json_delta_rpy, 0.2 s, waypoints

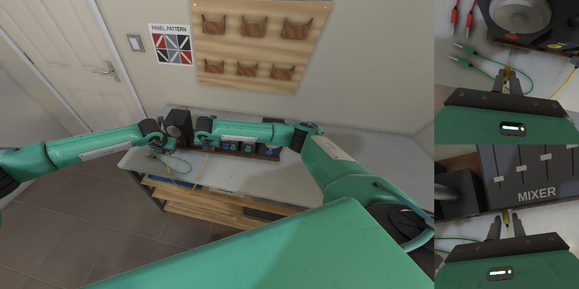R 608 -120 67, 30 -15 -94, -43 -90 1, 26. L 628 72 84, 31 -14 -94, -41 -91 1, 14. Base. Camera 132 -22 635, 64 -18 -75, -28 -96 0

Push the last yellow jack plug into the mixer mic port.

{"right": {"position": {"x": -5.3, "y": 2.6, "z": 20.0}}, "left": {"position": {"x": 0.2, "y": -0.3, "z": -0.7}, "grip": 0.00}}
